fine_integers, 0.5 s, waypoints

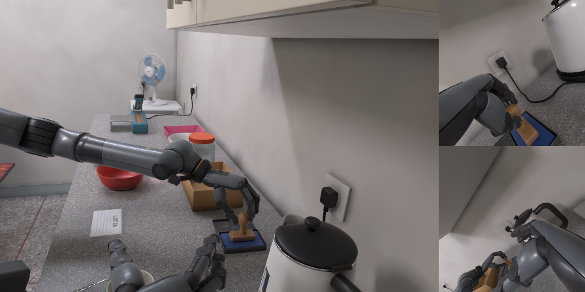R 588 -240 238, 19 98 -8, 98 -20 -4, 96, tips 17 -13 122, 29 106 124, 6 107 125, -18 107 121. L 815 58 81, 34 -31 -89, -82 37 -44, 23, tips 17 -28 123, 25 -67 125, 6 -69 125, -14 -62 121. Camera 546 -562 484, 29 90 -32, 96 -28 6
58839,-24012,23839,-14342,-11307,-12766,9600,1682,-1267,12194,2905,10594,12350,560,10698,12462,-1797,10677,12109,81502,5802,8135,-15424,24974,-6884,2308,1697,-2812,12341,2530,-6659,12466,560,-6881,12471,-1393,-6209,12102

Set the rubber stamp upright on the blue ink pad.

58833,-24006,23850,-14343,-11308,-12766,9600,1682,-1267,12195,2905,10593,12350,560,10697,12462,-1797,10676,12109,81434,5915,8095,-15435,24984,-6875,3338,1688,-2183,12342,2548,-7259,12483,560,-7477,12494,-1502,-6918,12102
